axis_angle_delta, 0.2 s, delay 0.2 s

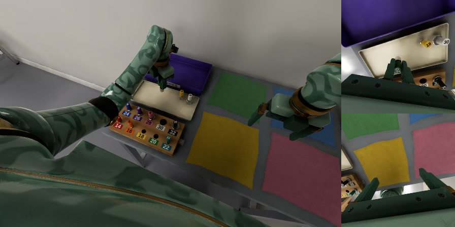R 412 -181 182, 0 0 -100, -1 -100 0, 110. L 518 237 90, 0 1 -100, -50 -87 -1, 18. Base. Camera 122 27 578, 48 20 -86, 39 -92 0

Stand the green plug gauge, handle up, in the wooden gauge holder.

right position: 0.0 0.0 0.0
left position: -6.7 -2.2 0.3; rotation: -0.36 0.93 -0.05 0.6; gripper: 1.5
base: 0.0 0.0 0.0
